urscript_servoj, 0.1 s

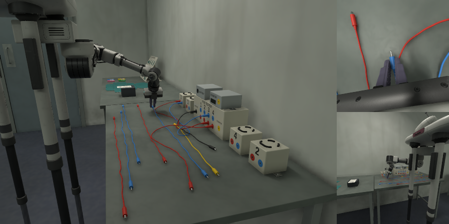R joints -86 99 109 113 -71 -79 -121, 616 323 857, 0 37 -93, 100 -1 0, 11. Torso joints 668. Base. Camera 349 -1072 1239, 25 93 -29, 97 -26 -1
servoj([-1.5042, 1.7294, 1.9048, 1.9809, -1.2441, -1.3819, -2.1076])
rq_move(230)
set_torso([0.668])
set_base([0.000, 0.000, 0.0000])

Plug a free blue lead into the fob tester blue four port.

servoj([-1.5218, 1.7829, 1.8515, 2.0163, -1.2978, -1.3917, -2.0553])
rq_move(254)
set_torso([0.671])
set_base([0.000, 0.000, 0.0001])
